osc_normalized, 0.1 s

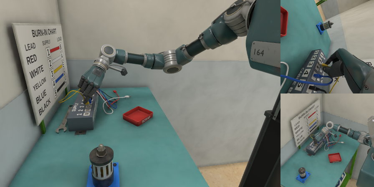R 623 -242 913, 52 10 -85, 1 99 12, 0, tips 18 39 124, 17 56 125, 6 45 63, -10 43 56, -22 42 51. Base. Camera 516 367 1194, -17 -91 -39, -98 17 4

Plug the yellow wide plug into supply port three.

[-0.009, -0.013, 0.000, -0.024, -0.098, 0.014, 1.00, -0.006, -0.001, 0.001, 0.000, 0.000, 0.000, 0.000, 0.000, 0.000, 0.000, 0.000, 0.000, 0.000, 0.000, 0.000, 0.000, 0.000, 0.000]
